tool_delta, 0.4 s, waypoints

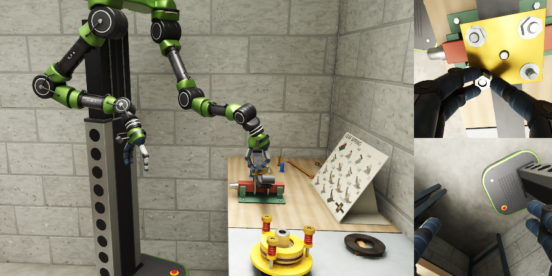R -285 418 1306, -1 100 1, -72 -1 69, 103, tips 0 -61 145, 12 59 147, -12 59 147. L 212 447 1359, -7 100 2, 95 7 -31, 10, tips 0 17 144, 12 -11 146, -12 -9 146. Base. Camera 1435, 0 23 97, 100 -1 0

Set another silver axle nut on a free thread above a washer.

R500500500500500500501t500500500i500500499m500500499 L501501501500500500520t500505501i500488500m500484500 B500500500
